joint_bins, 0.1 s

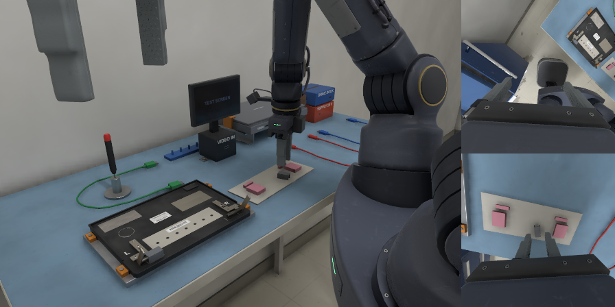R joints -36 48 -80 135 59 36 110, 282 -324 59, 0 0 -100, -25 -97 0, 28. L joints -8 0 5 89 -20 95 12, 367 255 391, 0 0 -100, 0 -100 0, 110. Torso joints 570. Base. Camera 230 501 435, 20 -89 -40, -98 -21 -2

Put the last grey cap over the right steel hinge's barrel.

128 128 129 128 129 127 128 65 128 128 128 128 128 128 128 255 128 128 128 128
